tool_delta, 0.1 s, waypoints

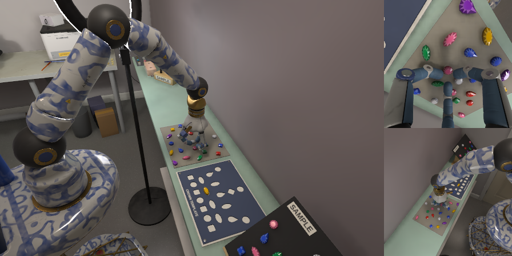R 20 602 683, -1 100 -1, -53 0 85, 22, tips 0 -19 133, 17 10 133, -16 9 133. Base. Camera 1467, 1 60 80, 100 -1 0

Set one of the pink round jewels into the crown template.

R500500517501500498499t500500500i501500499m501500500 B500500500
